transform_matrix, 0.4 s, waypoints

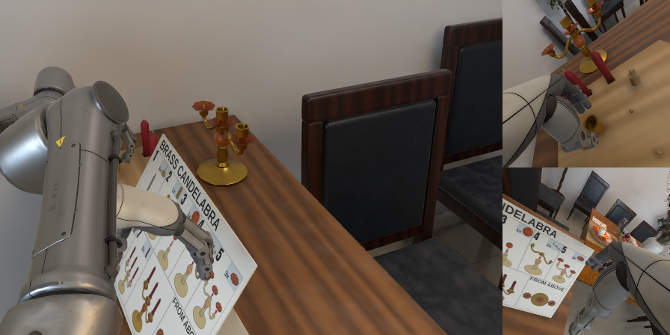R 511 -137 289, 1 0 -100, 100 0 1, 104, tips 9 -10 133, 25 112 135, 7 113 135, -11 113 131. L 468 519 74, 0 0 -100, -96 -26 0, 46, tips 14 -20 134, 25 -82 136, 7 -82 135, -11 -44 71. Base. Camera 481 -720 806, 22 82 -53, 97 -25 2
right matrix: 0.001 1.000 0.008 0.511 1.000 -0.001 0.002 -0.137 0.002 0.008 -1.000 0.289; gripper: 0.104; thumb: 0.009 -0.010 0.133; index: 0.025 0.112 0.135; middle: 0.007 0.113 0.135; ring: -0.011 0.113 0.131
left matrix: 0.264 -0.964 0.000 0.468 -0.964 -0.264 -0.001 0.519 0.001 0.000 -1.000 0.074; gripper: 0.046; thumb: 0.014 -0.020 0.134; index: 0.025 -0.082 0.136; middle: 0.007 -0.082 0.135; ring: -0.011 -0.044 0.071
base: 0.000 0.000 0.000

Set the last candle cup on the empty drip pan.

right matrix: 0.001 1.000 0.008 0.511 1.000 -0.001 0.002 -0.136 0.002 0.008 -1.000 0.289
left matrix: 0.264 -0.964 -0.001 0.468 -0.964 -0.264 -0.001 0.518 0.001 0.001 -1.000 0.057
